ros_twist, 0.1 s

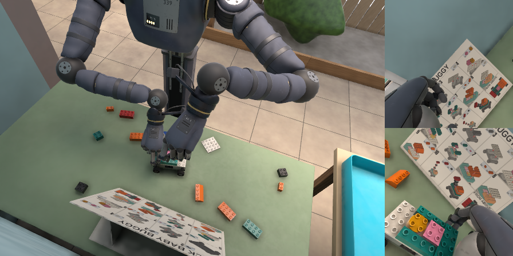R 418 92 79, 0 0 -100, 98 19 0, 58, tips 15 11 124, 24 84 125, 6 83 125, -10 43 56, -22 41 51. L 525 198 333, 0 0 -100, -94 34 0, 24, tips 17 -20 106, 17 -74 108, 6 -43 74, -10 -41 66, -21 -39 60. Base. Camera 831 290 883, -58 -11 -81, -29 96 8

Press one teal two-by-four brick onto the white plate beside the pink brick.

right_twist: {linear: {x: -0.008, y: 0.000, z: -0.015}, angular: {x: 0.00, y: 0.00, z: 0.00}}
right_gripper: {position: 0.042}
right_thumb: {thumb_x: -0.001, thumb_y: 0.011, thumb_z: -0.010}
right_index: {index_x: -0.010, index_y: -0.014, index_z: -0.010}
right_middle: {middle_x: -0.009, middle_y: -0.013, middle_z: -0.002}
right_ring: {ring_x: 0.000, ring_y: 0.000, ring_z: 0.000}
right_little: {little_x: 0.000, little_y: 0.000, little_z: 0.000}
left_twist: {linear: {x: 0.000, y: 0.000, z: 0.000}, angular: {x: 0.00, y: 0.00, z: 0.00}}
left_gripper: {position: 0.024}
left_thumb: {thumb_x: 0.000, thumb_y: 0.000, thumb_z: 0.000}
left_index: {index_x: 0.000, index_y: 0.000, index_z: 0.000}
left_middle: {middle_x: 0.000, middle_y: 0.000, middle_z: 0.000}
left_ring: {ring_x: 0.000, ring_y: 0.000, ring_z: 0.000}
left_little: {little_x: 0.000, little_y: 0.000, little_z: 0.000}
cmd_vel: {linear: {x: 0.000, y: 0.000}, angular: {z: 0.00}}
